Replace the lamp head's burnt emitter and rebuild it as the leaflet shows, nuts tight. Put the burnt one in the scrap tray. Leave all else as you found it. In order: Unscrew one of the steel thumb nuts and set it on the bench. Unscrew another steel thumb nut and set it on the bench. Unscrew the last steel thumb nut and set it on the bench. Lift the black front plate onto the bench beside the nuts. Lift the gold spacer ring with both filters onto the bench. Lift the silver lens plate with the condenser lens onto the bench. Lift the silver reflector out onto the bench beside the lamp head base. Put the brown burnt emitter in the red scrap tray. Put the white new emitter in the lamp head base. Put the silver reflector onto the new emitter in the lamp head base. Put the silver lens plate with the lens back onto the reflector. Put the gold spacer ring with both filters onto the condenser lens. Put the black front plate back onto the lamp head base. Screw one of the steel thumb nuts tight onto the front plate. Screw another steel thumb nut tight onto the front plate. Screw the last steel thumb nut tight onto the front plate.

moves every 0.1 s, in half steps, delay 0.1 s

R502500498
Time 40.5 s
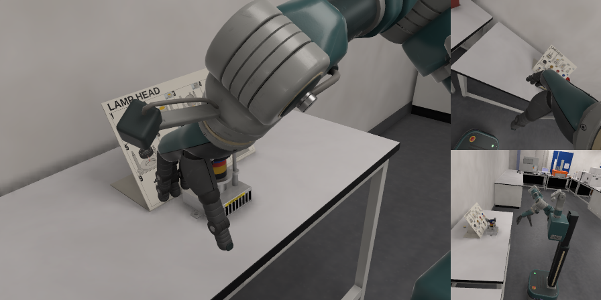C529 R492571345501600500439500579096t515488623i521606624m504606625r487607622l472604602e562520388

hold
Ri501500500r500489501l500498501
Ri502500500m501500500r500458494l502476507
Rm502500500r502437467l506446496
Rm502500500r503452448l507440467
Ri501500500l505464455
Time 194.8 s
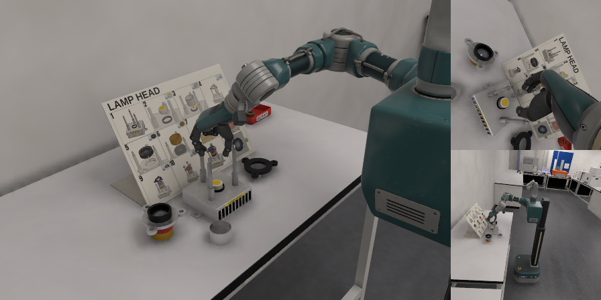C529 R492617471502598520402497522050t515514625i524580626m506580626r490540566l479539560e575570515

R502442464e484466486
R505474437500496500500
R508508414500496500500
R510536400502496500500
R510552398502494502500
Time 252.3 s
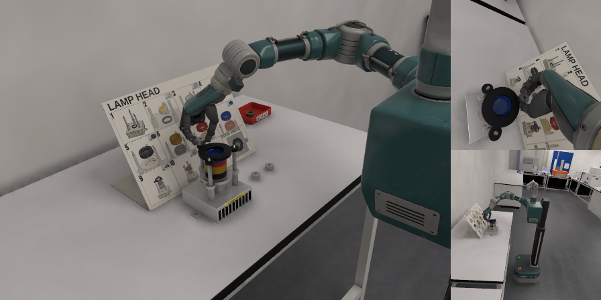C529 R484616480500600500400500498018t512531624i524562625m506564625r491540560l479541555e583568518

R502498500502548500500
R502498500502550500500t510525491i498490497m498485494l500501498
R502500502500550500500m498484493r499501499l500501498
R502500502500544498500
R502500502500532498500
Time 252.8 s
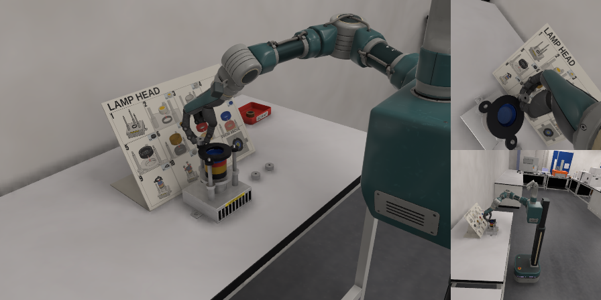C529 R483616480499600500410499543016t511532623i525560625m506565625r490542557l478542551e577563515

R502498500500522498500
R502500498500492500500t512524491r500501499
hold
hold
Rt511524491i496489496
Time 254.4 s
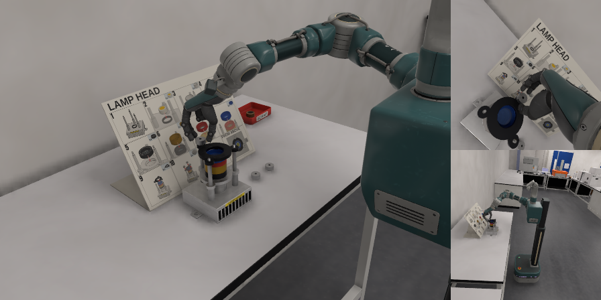C529 R484612481500600500411500546034t513523624i525572625m505572625r490541560l479540554e578561515

R539478522502466500500r500500502l500500502e564500527
R554510534502450500500r500500503e587520536
R563536539500436500500l500500502
R565548541500428500500r500500502
R561548539500422500500r500500502l500500502
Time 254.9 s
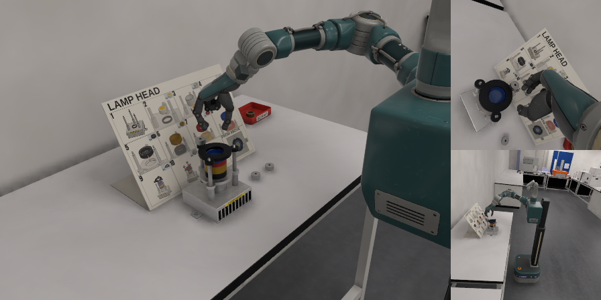C529 R496612488500600500400500507035t515522624i524572625m506572625r490541564l478540557e598567523

R559546535502420500500
R555546536502420500500r500499501l501500501
R554544534502420500500r500499501
R554544534500420500500l501499501
R556544534500420500500e506538499
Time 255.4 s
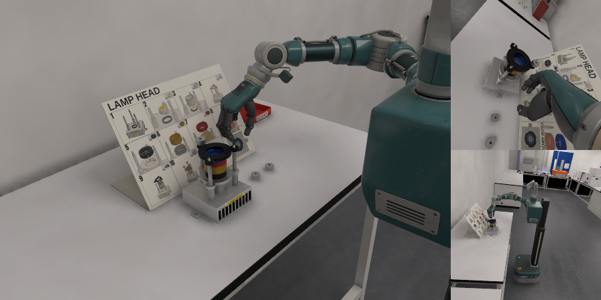C529 R510624498500600500418500442035t515522624i524572625m506572625r490540566l479540559e610580525

R559546535502420500500e496532498
R561550535502418500500e494524499
R561558535502420500500
R557566536502424500500
R546570529502436498500
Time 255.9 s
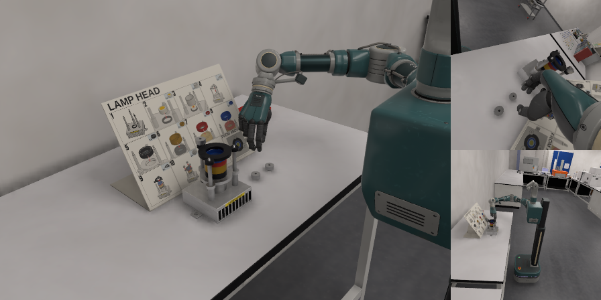C529 R525637507499600500474499403035t515522624i524572625m506572625r490540566l479539560e609588524

R528564515502454498500
R513544505502472498500
R504522500
R502506498502496500500
hold
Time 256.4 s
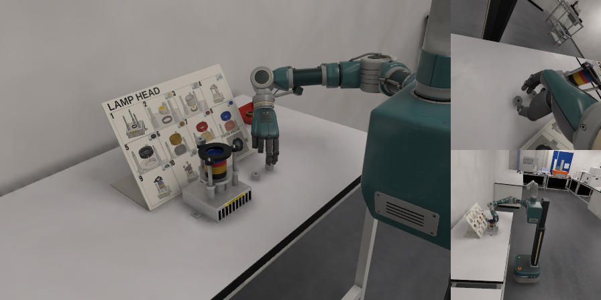C529 R530648511500600499503499400035t515522624i524572625m506572625r490540566l479539560e605592524

hold
hold
hold
R498498496
hold
hold
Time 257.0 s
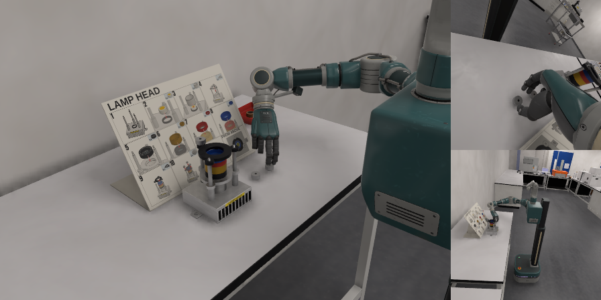C529 R530648511499600500503500400035t515522624i524572625m506572625r490540566l479539560e605592524

hold
R500516498
R498532498t500502500i500498500m500498500e492508497
R498540498t500504500i500496500m500496500
R500532498i500496500m500496500
R502522496t500503500i500496500m501496500
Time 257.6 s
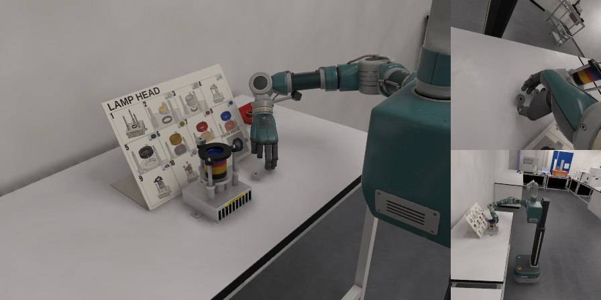C529 R529654511499600500503500400030t515525624i524569625m506569625r490540566l479539560e604594523

Rt500503500i500496500m501496500
Ri500496500m500496500
Rt500503500i500496500m500495500
Rt500498500i500501500m500495500
Ri500501500m500495500
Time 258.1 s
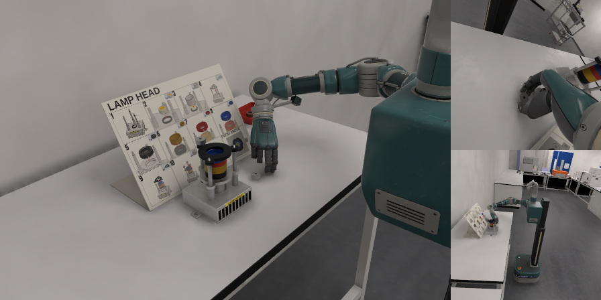C529 R530656511499600500503500400022t515527624i524564626m506563625r490540566l479539560e604594523

Rt501504499i500497499m500499499
Rt501512498i499494499m500498499r500500497l500500498
Rt501511498m500499499l501500497
Rm499498499r500500497
Rt501510498i499494498m499496498r500500497l501500497
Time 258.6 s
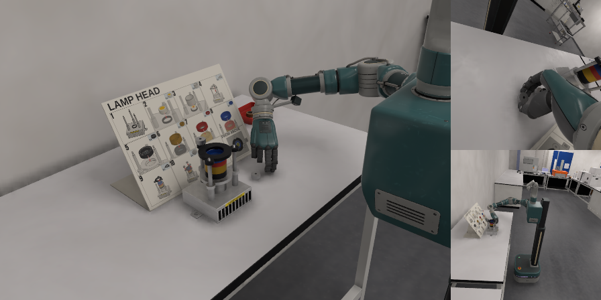C529 R530656511499600500503500400019t515528624i523564625m507562625r490540564l479539558e604594523

Rt501512497i499493498m500495498r500500497
Rr500500497l500500498
Rt502513497i499492498m500495498r500500497l500500498
Ri499491498l500500498
Rr500501497l500501498
